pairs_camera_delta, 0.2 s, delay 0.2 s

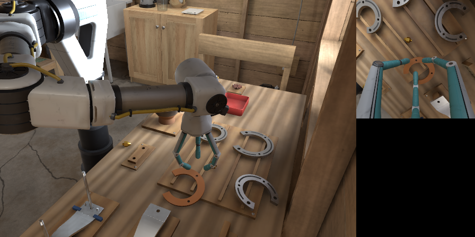R 56 129 825, 6 75 66, -10 66 -74, 41, tips 0 -26 199, 24 14 199, -24 14 199. Camera 630, 1 -84 -54

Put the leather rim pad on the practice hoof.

position x=+1 y=+19 z=+15 rotation rx=+1.0 ry=-8.8 rz=-9.6 grip=-2 thumb thumb_x=+0 thumb_y=+0 thumb_z=+0 index index_x=-2 index_y=-1 index_z=+0 middle middle_x=+1 middle_y=-1 middle_z=+0
